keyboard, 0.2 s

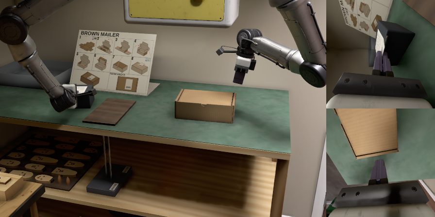R 297 476 1422, -17 98 4, 25 0 97, 0. L -381 546 1474, -1 21 98, 0 98 -21, 0. Base. Camera 1468, 0 39 92, 100 1 0

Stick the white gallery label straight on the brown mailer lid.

L> a1 r3 s5 x1
